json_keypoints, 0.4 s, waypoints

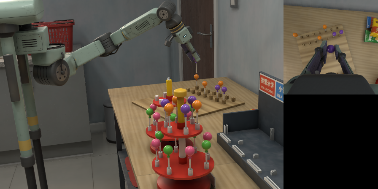R 849 58 226, 51 4 -86, 8 -100 0, 22. Base. Camera 358 -1520 544, 14 95 -28, 98 -17 -6
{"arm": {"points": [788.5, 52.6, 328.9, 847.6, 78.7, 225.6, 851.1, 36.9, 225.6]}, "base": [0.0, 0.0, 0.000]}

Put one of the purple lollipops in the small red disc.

{"arm": {"points": [725.5, -80.3, 373.2, 784.5, -58.5, 269.3, 786.6, -95.8, 269.4]}, "base": [0.0, -0.1, 0.000]}
